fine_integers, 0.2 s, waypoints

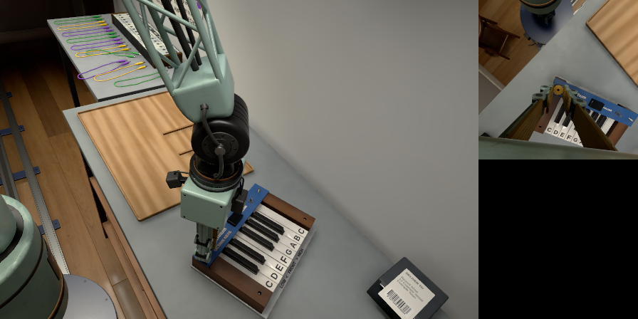R 406 -328 95, 0 0 -100, 85 52 0, 25. Base. Camera 142 -604 732, 55 48 -69, 74 -66 13
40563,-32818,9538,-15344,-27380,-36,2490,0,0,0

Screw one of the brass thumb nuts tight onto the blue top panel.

40571,-32805,9641,-19962,-24228,-26,1749,4,12,-2
